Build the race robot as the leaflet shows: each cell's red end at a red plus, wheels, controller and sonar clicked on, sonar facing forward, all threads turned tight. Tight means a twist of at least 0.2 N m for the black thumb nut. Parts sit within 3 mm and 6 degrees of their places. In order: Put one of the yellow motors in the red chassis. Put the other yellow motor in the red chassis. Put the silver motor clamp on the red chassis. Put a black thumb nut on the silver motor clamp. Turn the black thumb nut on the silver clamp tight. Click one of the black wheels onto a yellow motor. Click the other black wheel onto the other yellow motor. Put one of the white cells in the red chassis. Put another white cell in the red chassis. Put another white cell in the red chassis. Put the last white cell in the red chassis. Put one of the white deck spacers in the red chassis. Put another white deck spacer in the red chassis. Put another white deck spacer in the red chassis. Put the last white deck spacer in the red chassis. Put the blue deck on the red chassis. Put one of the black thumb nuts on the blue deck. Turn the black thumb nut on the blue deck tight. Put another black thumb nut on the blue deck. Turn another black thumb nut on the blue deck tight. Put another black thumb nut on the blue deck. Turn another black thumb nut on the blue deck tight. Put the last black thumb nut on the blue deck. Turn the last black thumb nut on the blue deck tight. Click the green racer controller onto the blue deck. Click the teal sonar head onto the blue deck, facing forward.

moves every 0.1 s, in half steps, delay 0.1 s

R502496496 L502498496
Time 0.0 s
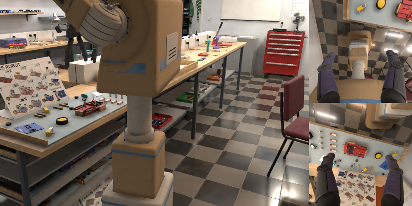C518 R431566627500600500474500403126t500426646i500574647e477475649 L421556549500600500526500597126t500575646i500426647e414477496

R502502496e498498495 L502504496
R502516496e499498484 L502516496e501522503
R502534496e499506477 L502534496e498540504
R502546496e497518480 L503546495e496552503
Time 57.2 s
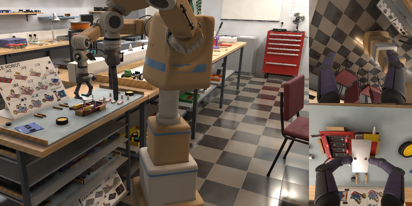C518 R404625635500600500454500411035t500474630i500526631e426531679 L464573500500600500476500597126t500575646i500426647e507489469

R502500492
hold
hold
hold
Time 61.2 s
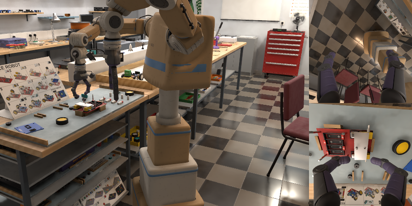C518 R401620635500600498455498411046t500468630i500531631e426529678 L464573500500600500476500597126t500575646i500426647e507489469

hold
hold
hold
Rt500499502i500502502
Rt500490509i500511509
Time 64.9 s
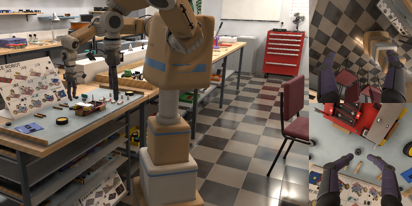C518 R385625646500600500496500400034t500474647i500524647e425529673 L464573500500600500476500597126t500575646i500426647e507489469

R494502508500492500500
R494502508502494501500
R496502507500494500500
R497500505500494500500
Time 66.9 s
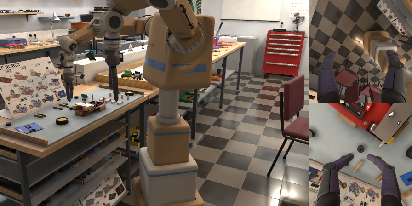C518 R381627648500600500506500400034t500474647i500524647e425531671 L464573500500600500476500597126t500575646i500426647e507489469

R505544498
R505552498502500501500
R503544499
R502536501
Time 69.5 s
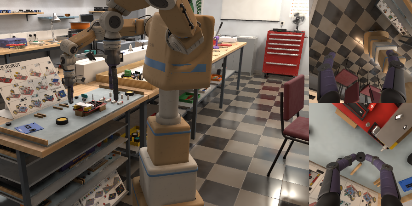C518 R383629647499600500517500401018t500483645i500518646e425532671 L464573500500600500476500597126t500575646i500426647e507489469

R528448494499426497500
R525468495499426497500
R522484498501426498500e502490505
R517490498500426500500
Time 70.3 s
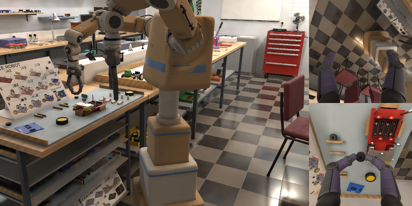C518 R390618645500600500593500462018t500483645i500518646e426521677 L464573500500600500476500597126t500575646i500426647e507489469

R517498498500426500500e500502500
R518496496500424500500
R518498496500426500500
R518498496500426500500e500500500
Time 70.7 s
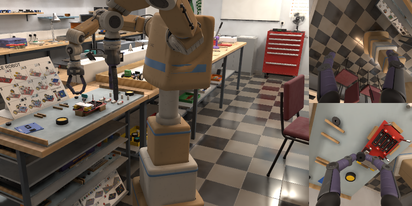C518 R393617645500600500599500515018t500483645i500518646e427520678 L464572500500600500476500597126t500575646i500426647e507489469

R518496496500426500500e500502500
R520496497500426500500
R517496498500426500500
R517498498500426500500e500502500
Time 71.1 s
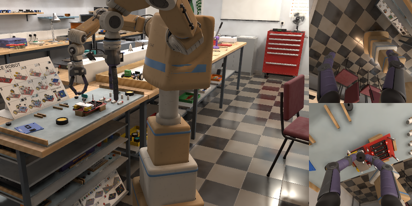C518 R396617644500600500578500563018t500483645i500518646e427519679 L464573500500600500476500597126t500575646i500426647e507489469

R518498496500424500500e500506504
R520498497500424500500e500498500
R518498496500426500500
R518498496500426500500e500500500
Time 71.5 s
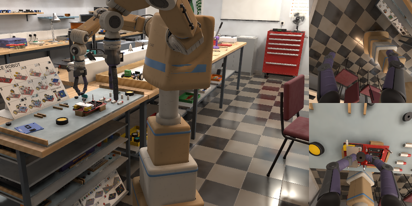C518 R399617643500600500535500594018t500483645i500518646e427519680 L464572500500600500476500597126t500575646i500426647e507489469

R517498498500426500500
R519500498498426499500
R517500498498424499500e500502500
R517504498500426500500e499508502
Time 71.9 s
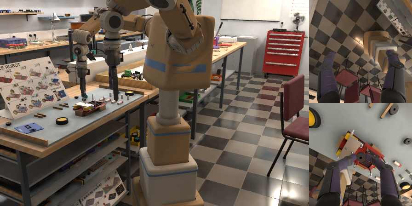C518 R403618642500600500483500599018t500483645i500518646e428518680 L464573500500600500476500597126t500575646i500426647e507489469

R521508495500424500500e498508499
R523510494500426500500
R523510494500434500500
R518510496500448500500
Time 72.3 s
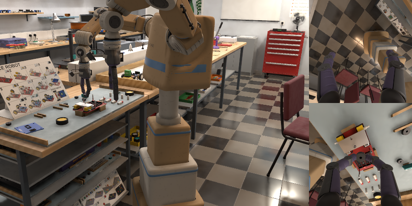C518 R406620641500600500435500576018t500483645i500518646e428519681 L464573500500600500476500597126t500575646i500426647e507489469

R512504499500468500500
R506500501
hold
R502498501
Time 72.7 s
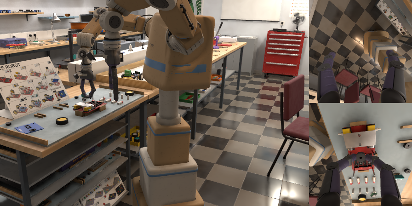C518 R409621640500600500418500558018t500483645i500518646e427519680 L464573500500600500476500597126t500575646i500426647e507489469

hold
hold
R502498501
hold
hold
R502498501
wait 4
R495502488499496502500
R490506477499492502500
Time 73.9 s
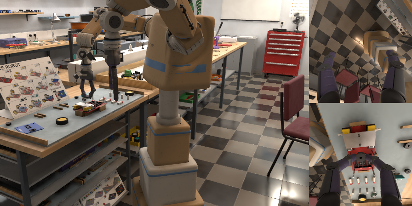C518 R408621640500600500419500558018t500483645i500518646e427519680 L464573500500600500476500597126t500575646i500426647e507489469

R489508474500492500500
R492508480500494500500
R496508491
R500508500
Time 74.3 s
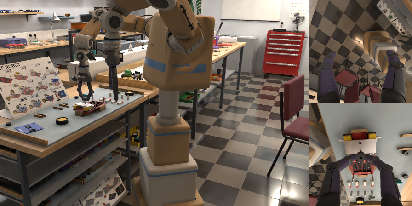C518 R406623636500600500416500554018t500483645i500518646e426520675 L464573500500600500476500597126t500575646i500426647e507489469

R502508501
R502508501
hold
hold
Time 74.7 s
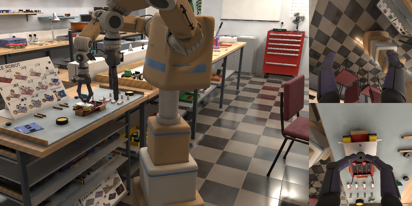C518 R406625635500600500416500554018t500483645i500518646e426522674 L464573500500600500476500597126t500575646i500426647e507489469

hold
R502500501
R502502501
R504502502
R504502502500506500500
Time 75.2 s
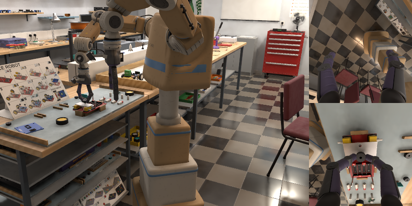C518 R405626635500600500416500554018t500483645i500518646e426522674 L464573500500600500476500597126t500575646i500426647e507489469

R502500501500544500500
R502498501500586500500
R502498501500608500500
R502498501500614500500
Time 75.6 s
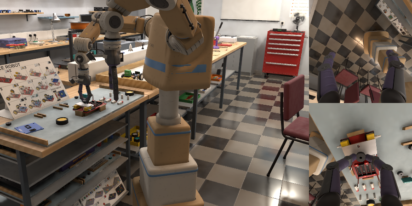C518 R406627635500600500434500575018t500483645i500518646e426524675 L464573500500600500476500597126t500575646i500426647e507489469

R504498502500614500500
R504498502500612500500
R504498502500614500500e501514503
R502498501500612500500
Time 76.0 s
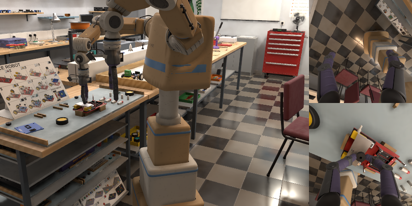C518 R406627635500600500509500600018t500483645i500518646e426529677 L464573500500600500476500597126t500575646i500426647e507490469

R502498501500612500500
R502498501500612500500
R502498501500614500500
R502498501500612500500
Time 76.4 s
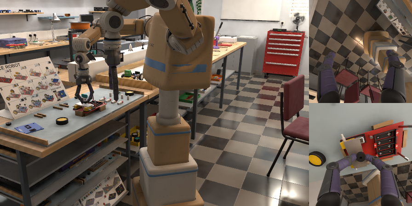C518 R405627635500600500578500563018t500483645i500518646e426532678 L464573500500600500476500597126t500575646i500426647e507489469

R504498502500612500500
R504498502500614500500e499502497
R504498502500614500500
R503498499500614500500e501502498
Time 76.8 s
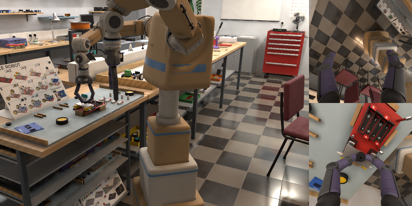C518 R405627635500600500599500490018t500483645i500518646e427535679 L464573500500600500476500597126t500575646i500426647e507489469

R502498501500614500500e501500498
R502498501500614500500
R503498499500612500500e500498496
R503498499498614499500e498496495
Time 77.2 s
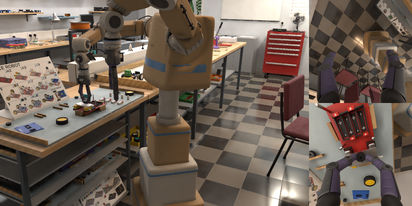C518 R405627635499600500561500421018t500483645i500518646e427535679 L464573500500600500476500597126t500575646i500426647e507489469

R502496501498612499500
R502498501500612500500e498500495
R502498501500614500500
R502496501500612500500e498498495
